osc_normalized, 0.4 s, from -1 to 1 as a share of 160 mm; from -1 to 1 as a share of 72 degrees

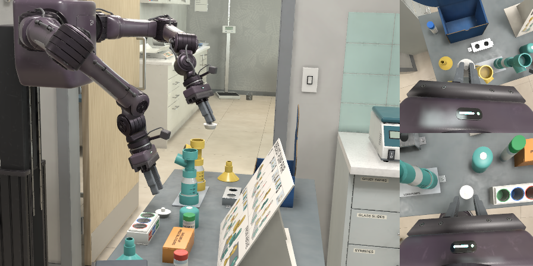R 426 -207 947, 38 0 -93, -1 -100 0, 34. L 529 121 1098, 48 -18 -86, -35 -94 0, 11. Base. Camera 809 -1736 1471, -16 96 -22, 98 17 3

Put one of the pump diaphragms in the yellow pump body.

[0.000, 0.002, 0.000, 0.000, 0.000, 0.000, 0.38, -0.071, -0.128, -0.039, 0.000, 0.000, 0.000, 0.84, 0.000, 0.000, 0.000]
